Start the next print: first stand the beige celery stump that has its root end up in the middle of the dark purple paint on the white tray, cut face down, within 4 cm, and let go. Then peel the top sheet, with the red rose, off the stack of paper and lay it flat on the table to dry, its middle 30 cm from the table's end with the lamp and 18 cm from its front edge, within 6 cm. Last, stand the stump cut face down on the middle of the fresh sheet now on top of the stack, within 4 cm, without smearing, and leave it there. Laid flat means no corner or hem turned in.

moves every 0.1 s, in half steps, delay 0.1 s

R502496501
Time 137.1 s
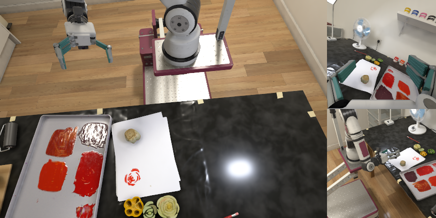C564 R439597336532507406412465467120e463517402

R502498501
hold
Re488496505
Re480492508
Re477490511
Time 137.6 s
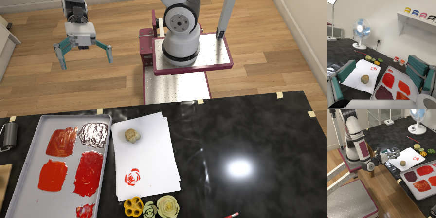C564 R439597336533507406412465467120e461516402

Re474492512
R500498500e471490513
Re469488513
Re466488514
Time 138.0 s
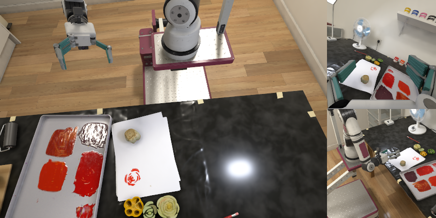C564 R439597336533507406412465467120e455514405

Re463488515
Re461488516
Re461488516
Re461490516
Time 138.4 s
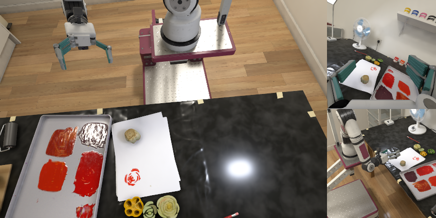C564 R439597336533507406412466467120e447511409

Re462492517
Re463492515
Re463494515
Re464494513
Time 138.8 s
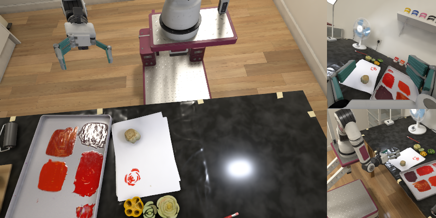C564 R439597336533507406412466467120e438509412

Re467496513
R502496501e471496513
Re476498513
Re479498510
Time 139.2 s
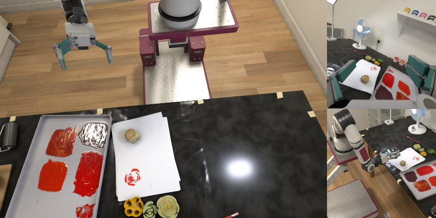C564 R439597336533507406412466467120e432509415

Re483498507
R501496503e486498506
Re490498506
R501494503
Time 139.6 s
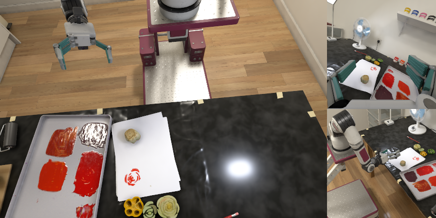C564 R439597336533507406412466467120e429508417

hold
hold
hold
R511512487509512496472
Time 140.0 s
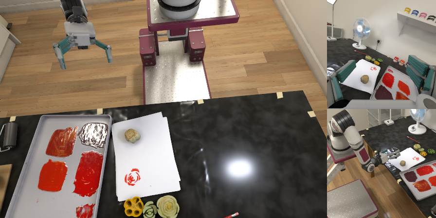C564 R439597336533507406412466467120e429508417

R521526475520522492468
R527534469526526488500
R521534470526526488500
R515534465528526489500
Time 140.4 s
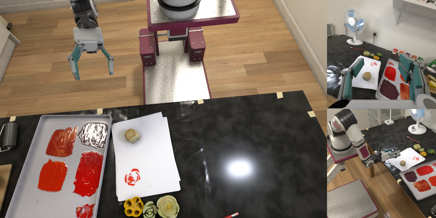C564 R443604330517521404405478479088e430506411

R508534462527526491500
R504538457525526490500
R502540456526524488500
R507542454528526489500
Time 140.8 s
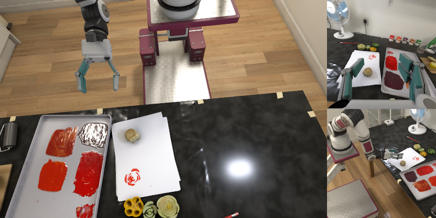C564 R444613320502539408401488493088e433505399

R512542454527526491500
R522544460528526489500
R528542467525526490500
R529534479520520492500
